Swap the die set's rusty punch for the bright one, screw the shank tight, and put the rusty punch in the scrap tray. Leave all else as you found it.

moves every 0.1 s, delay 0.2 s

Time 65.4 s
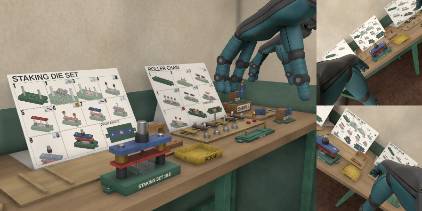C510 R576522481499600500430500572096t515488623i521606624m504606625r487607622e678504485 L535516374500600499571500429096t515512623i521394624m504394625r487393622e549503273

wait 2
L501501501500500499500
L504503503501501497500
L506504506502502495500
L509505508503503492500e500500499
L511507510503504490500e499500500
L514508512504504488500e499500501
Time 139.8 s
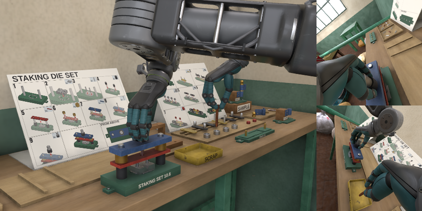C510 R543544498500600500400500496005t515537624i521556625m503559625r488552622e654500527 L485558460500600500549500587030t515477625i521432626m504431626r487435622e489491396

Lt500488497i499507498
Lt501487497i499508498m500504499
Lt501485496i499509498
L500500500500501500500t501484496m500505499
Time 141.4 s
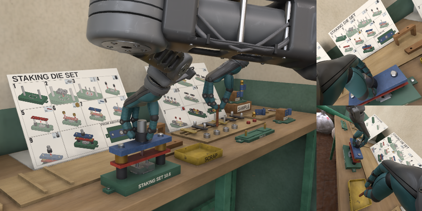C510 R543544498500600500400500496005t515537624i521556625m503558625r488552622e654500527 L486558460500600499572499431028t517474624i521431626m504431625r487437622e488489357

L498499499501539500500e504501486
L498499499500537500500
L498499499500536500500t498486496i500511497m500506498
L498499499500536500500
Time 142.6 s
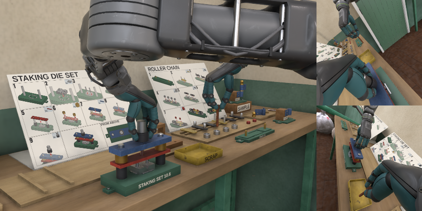C510 R543544498500600500400500496005t515537624i521556625m503558625r488552622e654500527 L486558459499600500419499442028t515474624i521431625m504430625r487437622e487492361

L498499502499564500500e505499561
L499500501499564500500e508498555
L499499502499562500500
L500500502499558500500e510493536
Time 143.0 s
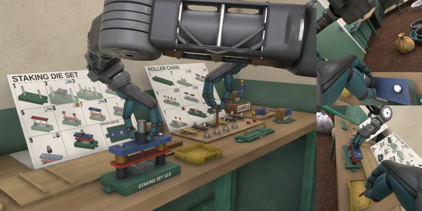C510 R543544498500600500400500496005t515537624i521556625m503558625r488552622e654500527 L485558459500600500404499527028t515474624i521432625m504431625r487437622e487493384

L500500502499548500500t499491498i500506499m501504499
L500499501499527500500t500499500i500501500m500501500
L501499501500509500500t500502500i500498500m500498500r500498500
Lt500504500i500496500m500496500r500496500
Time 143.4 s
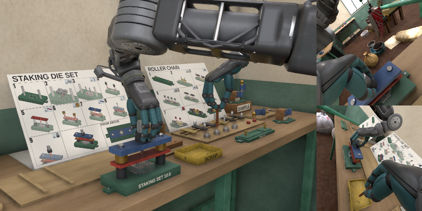C510 R543544498500600500400500496005t515537624i521556625m503558625r488552622e654500527 L485558459500600500447500585029t515475624i521431625m504430625r487437622e490491399

L500500500m500496500r500495500
Lm500498500r500497500
Lt500502500m500499500r500492500
Li500499500
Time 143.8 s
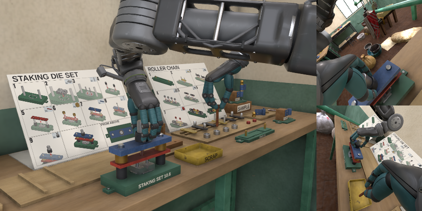C510 R543544498500600500400500496005t515537624i521556625m503558625r488552622e654500527 L485558459500600500449500586036t515479624i521427625m504427625r487432622e491490399

L500500500500493500500t500504500i500496500m500497500r500492500
L500500500500473500500
L500500500500454500500e494504480
L499500499500443500500
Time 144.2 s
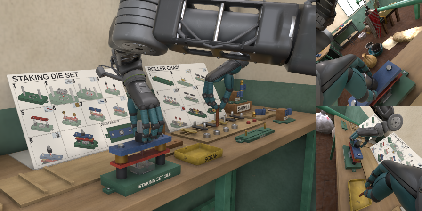C510 R543544498500600500400500496005t515537624i521556625m503558625r488552622e654500527 L485558459500600500443500582041t515481624i521425625m504425625r487424622e491491399

L500499499500438500500e491501457
L501499499500436499500
L501499499501436499500e495500441
L500500499501436499500
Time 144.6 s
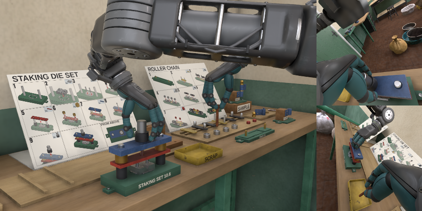C510 R543544498500600500400500496005t515537624i521556625m503558625r488552622e654500527 L485558459499600500401499515044t515483624i521423625m504424625r487423622e487492388

L501499499501438500500
L501499500501444500500e506499450
L501499500501449500500
L501500501501454499500
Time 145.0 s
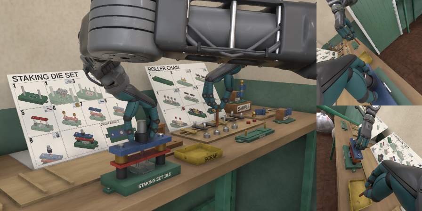C510 R543544498500600500400500496005t515537624i521556625m503559625r488552622e654500527 L485558459499600499425499434044t515483624i521423625m504423625r487423622e486493364

Rt501512496 L501500500501459499500
L501500500501463500500
L501499500501464500500
L502500501500464500500e502505492
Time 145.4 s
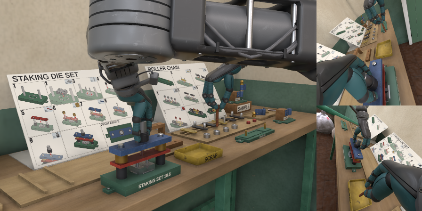C510 R543544498500600500400500496005t515537624i521556625m503558625r488552622e654500527 L485558459500600500478499402044t515483624i521423625m504423625r487423622e489493351

L501500501500464499500e500509497
L500500501500463500500e498511502
L499500501500460500500e496512510
L500501501500455500500e493514519
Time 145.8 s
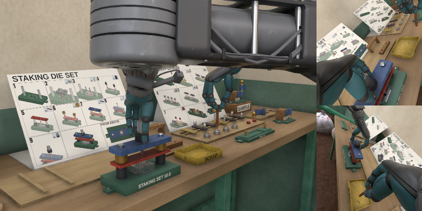C510 R543544498500600500400500496005t515537624i521556625m503558625r488552622e654500527 L486558459500600500528500404044t515483624i521423625m504423625r487423622e490495347

L500500502501451500500e491513530
L500500502501444500500
L499500501500439500500t500499500i500501500r500503500
L499500501499436500500t500494500i500503500m500502500
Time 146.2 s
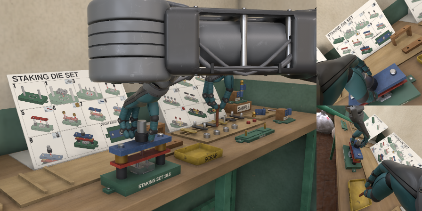C510 R543544498500600500400500496005t515537624i521556625m503558625r488552622e654500527 L486558459500600500580500440044t515483624i521423625m504423625r487423622e488500353

L499500501499436500500t500499500i500501500m500501500e498504561
L500501501499436500500t500493499i500504499m500503499e502495559
Re500498501 L500501500499437499500t500501500i500501500m500501500e506479553
L499500500499441500500m500501500e509468546
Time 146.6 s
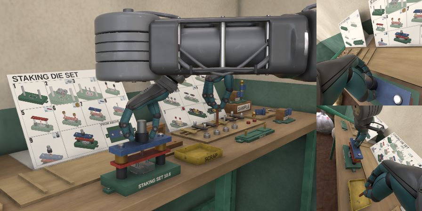C510 R543544498500600500400500496005t515537624i521556625m503558625r488552622e654500527 L485558460500600501597500524040t515480624i521425625m504425625r487425622e485502376

L498498499499449500500t500496501i500505501m500506501r500505500e510468535
L499498499499469500500t500499500i500501500m501500500
L499499500499488500500t500492499i500504499m500502499r500506500
Lt500501500i500506500m500506500r500506500
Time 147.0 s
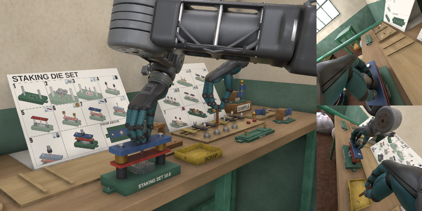C510 R543544498500600500400500496005t515537624i521556625m503558625r488552622e654500527 L485558460500600500553500585034t515478624i521429626m504429626r487428622e489492394

L500500500500500500500t500501500i500504500m500505500r500505500
Li500499500m500504500
Lt500493499i499502499m500499499
Lt501485497i499505499m500500499
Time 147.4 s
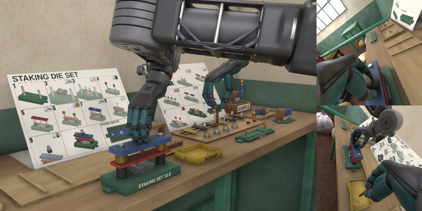C510 R543544498500600500400500496005t515537624i521556625m503558625r488552622e654500527 L485558459500600500549501587031t515478624i521432626m504432626r487435622e490491396

Lt501481496i499509498m500503499
Lt501486497i500508498
L500500499500505500500t501490498i500507498e501492500
L500500499500523500500e501481493
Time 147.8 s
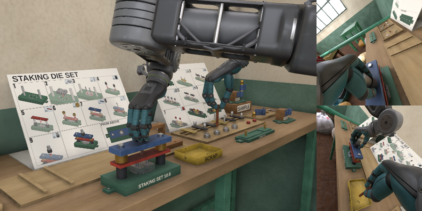C510 R543544498500600500400500496005t515537624i521556625m503558625r488552622e654500527 L485558460500600500549500587029t515474624i521431625m504430625r487435622e490491396

L500500499500542500500t500490498
L500500499500556500500m500503499e495488467
L500500499500561500500t499489497
L500500499500563500500t499487497i500508499
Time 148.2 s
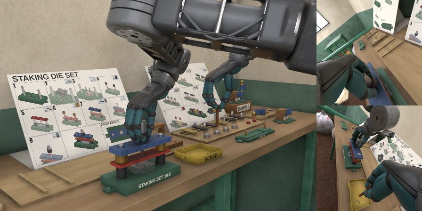C510 R543544498500600500400500496005t515537624i521556625m503558625r488552622e654500527 L485558460500600500579500562029t516475624i521431625m504431625r487435622e489486393

L500500499500563500500t500485496i500509498m501503499
L500500498500563500500t500484496m501504499
L500500498501561500500t499484496e505514440
Rt499512496 L500500499501555500500
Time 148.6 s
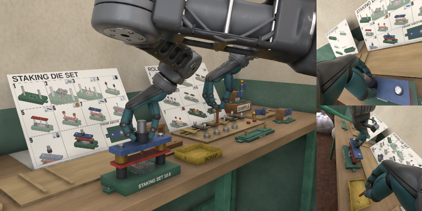C510 R543544498500600500400500496005t515537624i521556625m503558625r488552622e654500527 L486558460500600499598499478029t516475624i521431625m504431625r487435622e487486373

L500499499501549500500
L499499499501545500500
L499499499501541500500
L498499499501538500500
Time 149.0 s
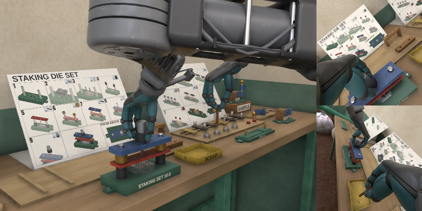C510 R543544498500600500400500496005t515537624i521556625m503558625r488552622e654500527 L486559459500600499556499417028t515474624i522431625m504430626r487435622e488491352

L498499500500537499500e501498496
L498499500500536499500
L498499500500537500500e497504507
L499499500500537500500
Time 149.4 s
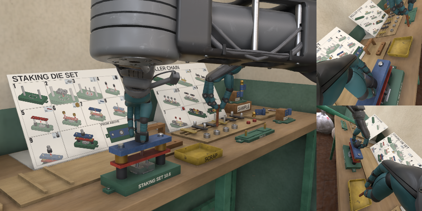C510 R543544498500600500400500496005t515536624i521556625m503558625r488552622e654500527 L486559459500600499505499400028t515474624i522431625m504430626r487435622e490493347

L499499500500539500500
L498499500500544500500t500488497m500506498
L498500501500549500500t500491498i499508498m500505498e492498538
L499500501500555500500t500489497i499509498
